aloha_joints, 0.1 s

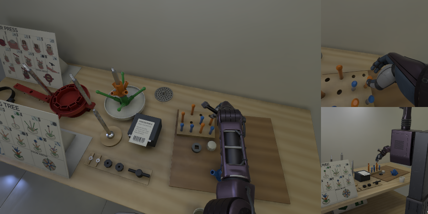R joints 34 54 -28 64 49 -46 47, 580 -463 127, 25 28 -93, 74 -67 0, 25, tips 13 20 104, 20 58 105, 5 58 105, -8 34 55, -18 33 50. Torso joints 750. Base. Camera 188 -285 747, 56 6 -83, 4 -100 -5
[0.595, 0.936, -0.481, 1.124, 0.857, -0.806, 0.826, 0.31, 0.013, 0.020, 0.104, 0.020, 0.058, 0.105, 0.005, 0.058, 0.105, -0.008, 0.034, 0.055, -0.018, 0.033, 0.050, 0.750, 0.000, 0.000, 0.000]

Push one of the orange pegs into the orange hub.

[0.586, 0.895, -0.487, 1.052, 0.853, -0.744, 0.792, 0.32, 0.013, 0.020, 0.104, 0.020, 0.058, 0.105, 0.005, 0.058, 0.105, -0.008, 0.034, 0.055, -0.017, 0.032, 0.050, 0.750, 0.000, 0.000, -0.001]
